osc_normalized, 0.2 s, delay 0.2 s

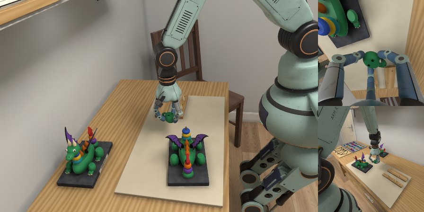R 415 128 105, -1 0 -100, 77 -64 0, 36, tips 0 -26 146, 22 13 146, -23 13 146. Base. Camera 243 934 684, 22 -81 -54, -98 -20 -8

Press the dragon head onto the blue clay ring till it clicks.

[-0.153, 0.186, 0.130, -0.013, 0.024, -0.365, 0.71, 0.000, 0.000, 0.000, 0.000, 0.000, 0.000, 0.006, 0.000, -0.003, 0.000, 0.000, 0.000]
